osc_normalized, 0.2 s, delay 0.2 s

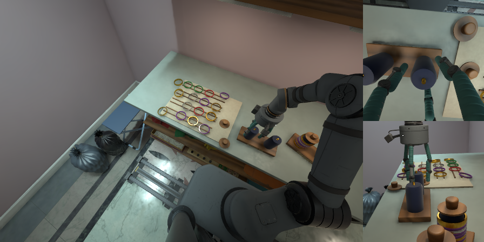R 479 9 80, -1 -1 -100, -73 68 0, 76. Base. Camera -2 201 788, 43 24 -87, 49 -87 0

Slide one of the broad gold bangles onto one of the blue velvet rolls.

[-0.003, 0.005, 0.156, 0.000, 0.000, 0.000, -0.18, 0.000, 0.000, 0.000]
